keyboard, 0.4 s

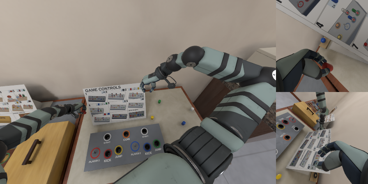R 54 387 344, 0 100 0, -99 0 17, 22, tips 13 22 104, 20 57 105, 5 57 105, -8 34 56. L -427 644 355, -1 100 0, -14 0 -99, 16, tips 13 -24 104, 20 -53 105, 4 -53 105, -8 -34 50. Base. Head -30 49. Camera 1518, 0 76 65, 100 0 0

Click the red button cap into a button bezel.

R> s1 L> d35 r29 s81 e15 x14 ring 0 -1 -2
